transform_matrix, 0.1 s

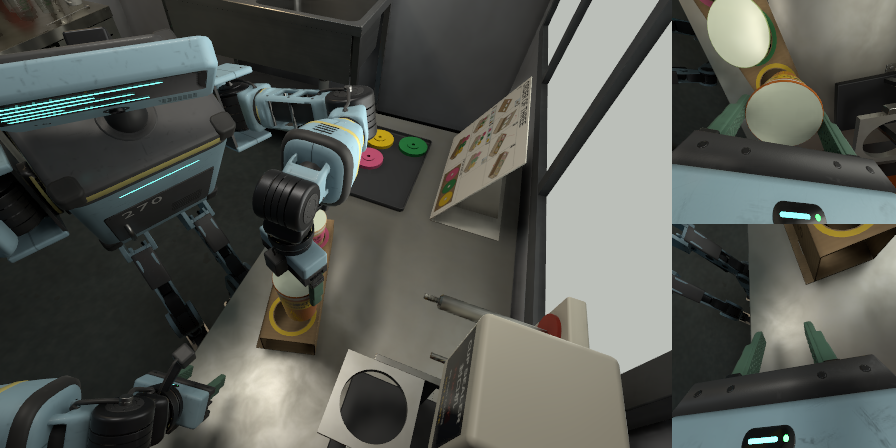R 508 -144 72, -31 49 -82, 84 54 0, 55. L 530 69 203, 1 1 -100, 100 0 1, 89. Base. Camera 801 -117 751, -45 46 -77, 69 73 3
right matrix: -0.441 0.842 -0.311 0.508 0.686 0.540 0.488 -0.144 0.579 0.002 -0.816 0.072; gripper: 0.055
left matrix: -0.001 1.000 0.006 0.530 1.000 0.001 0.011 0.069 0.011 0.006 -1.000 0.203; gripper: 0.089
base: 0.000 0.000 0.000

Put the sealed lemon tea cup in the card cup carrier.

right matrix: -0.441 0.842 -0.310 0.508 0.686 0.540 0.488 -0.144 0.578 0.002 -0.816 0.072
left matrix: 0.000 1.000 0.005 0.517 1.000 0.000 0.010 0.058 0.010 0.005 -1.000 0.191; gripper: 0.080
